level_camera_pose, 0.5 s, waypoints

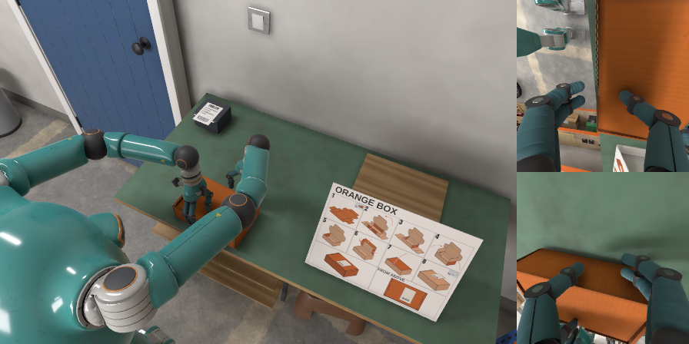R -52 1102 783, -26 97 -4, 91 23 -36, 53, tips 0 -36 146, 12 35 146, -12 34 147. L -178 1066 657, 10 97 -23, 51 15 85, 50, tips 0 33 145, 12 -34 147, -12 -34 147. Base. Camera 1161, 1 79 62, 100 -1 0
R487776446474597496591523464053t500500500i500500500m500500500 L455767414510597477551515585050t500500500i500500500m500500500 B500500500

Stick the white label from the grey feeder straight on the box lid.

R496754440482598507591519464041t500508500i500494500m500494500 L447754426509598482565508575010t500482497i500518498m500518498
